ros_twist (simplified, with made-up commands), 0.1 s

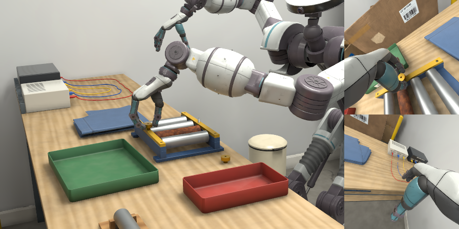R 361 -651 236, 0 0 -100, 71 -70 0, 119, tips 21 -14 152, 30 130 154, 6 130 155. L 893 -141 91, 1 1 -100, -95 31 0, 28, tips 21 -34 153, 33 -83 155, 9 -82 154. Base. Camera 1785 1114 575, -60 -75 -29, -77 63 -4

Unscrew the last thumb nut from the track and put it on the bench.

right_twist: {linear: {x: 0.000, y: 0.000, z: 0.000}, angular: {x: 0.00, y: 0.00, z: 0.00}}
right_gripper: {position: 0.119}
right_thumb: {thumb_x: 0.000, thumb_y: 0.000, thumb_z: 0.000}
right_index: {index_x: 0.000, index_y: 0.000, index_z: 0.000}
right_middle: {middle_x: 0.000, middle_y: 0.000, middle_z: 0.000}
left_twist: {linear: {x: -0.012, y: 0.059, z: -0.009}, angular: {x: 0.00, y: 0.00, z: 0.00}}
left_gripper: {position: 0.027}
left_thumb: {thumb_x: 0.000, thumb_y: 0.000, thumb_z: 0.000}
left_index: {index_x: 0.000, index_y: 0.000, index_z: 0.000}
left_middle: {middle_x: 0.000, middle_y: 0.000, middle_z: 0.000}
cmd_vel: {linear: {x: 0.000, y: 0.000}, angular: {z: 0.00}}
